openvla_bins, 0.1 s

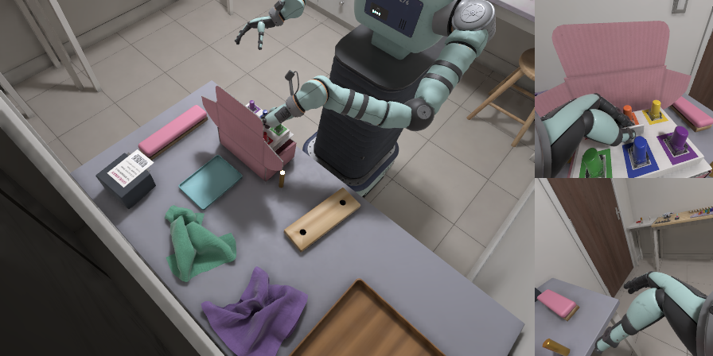R -65 -470 1252, -40 91 7, -82 -39 42, 81, tips 13 -10 103, 18 89 104, 3 90 105. L -23 -169 1087, -54 5 84, 58 -69 42, 0, tips 13 -33 105, 18 -44 106, 3 -46 105. Base. Camera 988, 3 -51 -86

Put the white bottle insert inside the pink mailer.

128 128 128 128 128 128 255 128 128 128 128 128 128 128 128 128 127 131 130 128 128 128 0 128 128 128 128 128 128 128 128 128 128 128 128
